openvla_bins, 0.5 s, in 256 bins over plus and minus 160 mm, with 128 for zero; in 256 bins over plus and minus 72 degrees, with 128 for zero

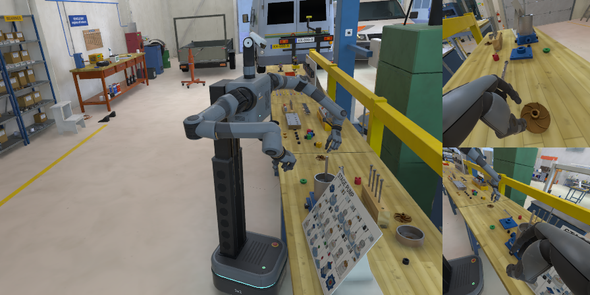R 261 91 1439, -11 70 70, 91 -21 35, 24, tips 17 26 124, 25 67 125, 6 67 125, -13 40 66. L 700 11 2133, -38 85 37, -13 -44 89, 17, tips 17 -23 123, 26 -70 125, 6 -44 75, -13 -40 67. Base. Camera 933, -7 -92 -38

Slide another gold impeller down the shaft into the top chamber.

128 128 128 128 128 128 65 128 128 128 128 128 128 128 128 128 128 128 128 105 142 132 127 128 127 47 128 128 128 128 128 128 128 128 128 128 128 128 128 128 128
